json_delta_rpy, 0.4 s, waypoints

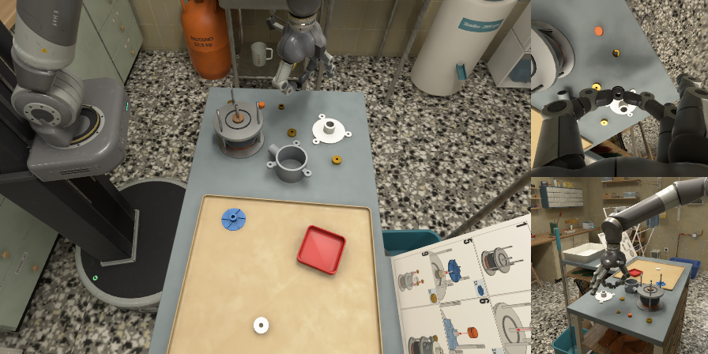R 641 35 978, 2 2 -100, 81 58 3, 14, tips 0 -22 159, 30 101 174, 0 16 160, -30 97 175. Camera 476 -603 1563, 6 53 -85, 99 -14 -2

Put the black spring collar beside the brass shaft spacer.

{"arm": {"position": {"x": 4.7, "y": 2.0, "z": -85.6}, "rotation": {"roll": 1.5, "pitch": -2.7, "yaw": 0.7}, "grip": 0.00, "thumb": {"thumb_x": 0.0, "thumb_y": 6.8, "thumb_z": -3.2}, "index": {"index_x": 0.0, "index_y": -6.0, "index_z": 1.7}, "middle": {"middle_x": 0.0, "middle_y": -10.0, "middle_z": -5.4}, "ring": {"ring_x": 0.0, "ring_y": -2.8, "ring_z": 1.0}}}
